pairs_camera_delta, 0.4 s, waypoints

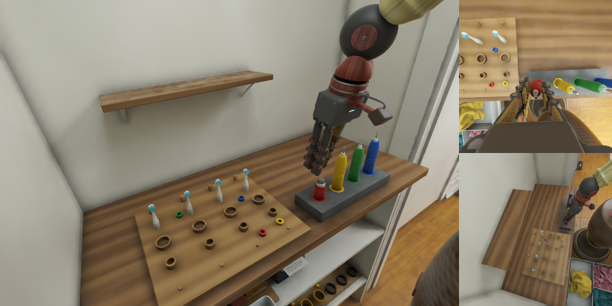R 216 22 536, -4 78 62, 87 -28 41, 24. Base. Camera 432, -7 -88 -47

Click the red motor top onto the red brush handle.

position x=+15 y=+9 z=+3 rotation rx=-0.1 ry=+0.4 rz=-0.5 grip=-22 | base forward=+0 left=+0 turn_left=+0.0
